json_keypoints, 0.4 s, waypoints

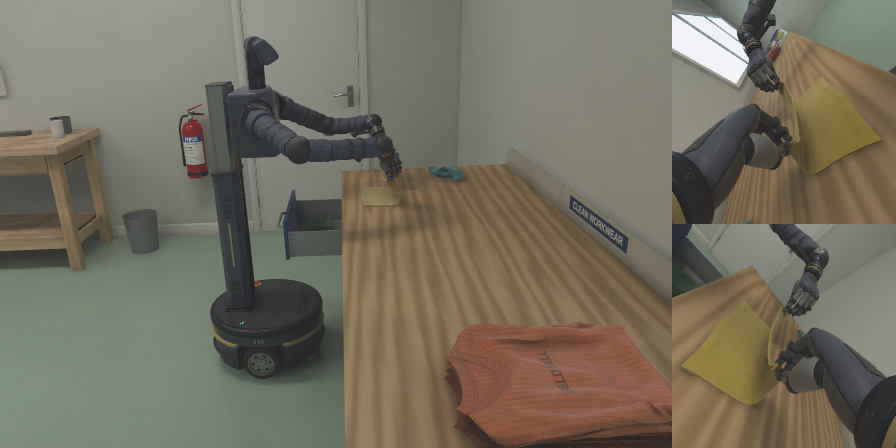R 584 -216 914, 25 28 -93, -3 96 28, 0, tips 17 43 122, 22 58 126, 4 52 124, -13 50 122, -28 53 110. L 574 21 912, 27 -26 -93, -3 96 -28, 0, tips 15 -46 121, 21 -58 125, 4 -54 124, -13 -52 122, -27 -55 109. Base. Camera 479 -2319 1490, -5 94 -34, 100 4 -4
{"right": {"points": [553.4, -248.9, 1025.4, 584.0, -225.2, 911.4, 583.4, -206.0, 917.0], "thumb": [16.7, 42.7, 122.5], "index": [22.0, 58.4, 126.1], "middle": [3.9, 52.0, 123.8], "ring": [-12.5, 50.3, 121.7], "little": [-27.8, 52.9, 109.5]}, "left": {"points": [541.7, 52.0, 1023.4, 573.6, 30.8, 909.3, 574.3, 11.6, 914.8], "thumb": [14.7, -46.0, 120.8], "index": [21.3, -58.2, 125.2], "middle": [3.8, -53.6, 123.9], "ring": [-12.7, -52.3, 121.9], "little": [-27.5, -54.6, 109.2]}, "base": [0.0, 0.0, 0.000]}

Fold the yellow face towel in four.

{"right": {"points": [515.5, -249.5, 1001.3, 550.6, -228.2, 888.1, 550.0, -208.9, 893.4], "thumb": [17.3, 53.9, 118.0], "index": [20.1, 47.6, 122.1], "middle": [3.9, 51.8, 123.8], "little": [-27.7, 53.5, 109.5]}, "left": {"points": [505.0, 46.4, 999.9, 541.9, 28.2, 886.7, 542.5, 8.9, 891.8], "thumb": [16.8, -52.9, 118.0], "index": [20.5, -49.3, 122.1], "middle": [3.9, -53.8, 123.6], "ring": [-12.7, -52.2, 121.9], "little": [-27.6, -55.0, 109.2]}}
